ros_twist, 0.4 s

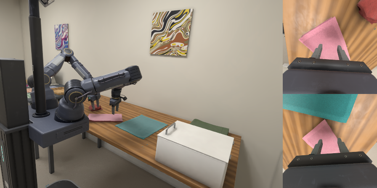R 481 -118 101, 13 11 -99, -97 -21 -15, 51. L 441 74 101, 16 -5 -99, 97 21 15, 51. Base. Camera -431 -942 550, 82 52 -23, 55 -83 8

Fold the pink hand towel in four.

right_twist: {linear: {x: -0.029, y: 0.035, z: 0.000}, angular: {x: 0.05, y: 0.13, z: -0.49}}
right_gripper: {position: 0.054}
left_twist: {linear: {x: 0.068, y: 0.004, z: 0.000}, angular: {x: -0.06, y: 0.11, z: -0.50}}
left_gripper: {position: 0.054}
cmd_vel: {linear: {x: 0.000, y: 0.000}, angular: {z: 0.000}}
